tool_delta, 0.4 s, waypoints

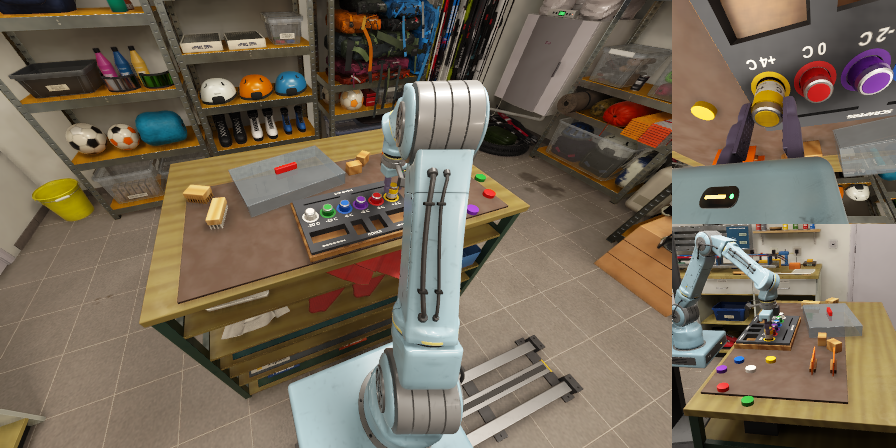R 163 465 619, 0 100 0, -94 0 -35, 33. Base. Camera 544, 0 71 70, 100 0 0

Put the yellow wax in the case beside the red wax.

R500500510500500500497
